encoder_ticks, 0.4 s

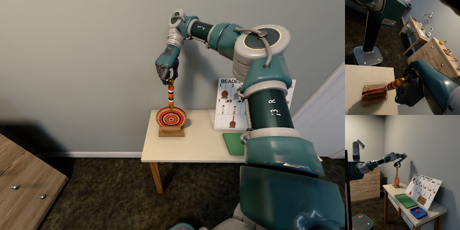R joints -58 146 55 50 -24 109 75, 560 -229 316, -2 0 -100, -53 85 1, 18, tips 17 24 106, 17 70 108, 7 43 74, -10 40 63, -21 39 57. Torso joints 526. Base. Head -25 42. Camera 129 -39 554, 67 -31 -67, -42 -91 0
1390,3710,2672,2620,1771,3284,2905,18,17,24,106,17,70,108,7,43,74,-10,40,63,-21,39,57,526,0,0,2048,1763,2525

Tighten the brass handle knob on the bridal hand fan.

1344,3711,2773,2596,1696,3337,2895,18,17,24,106,17,70,108,7,43,74,-10,40,66,-21,39,59,527,0,0,2048,1764,2526
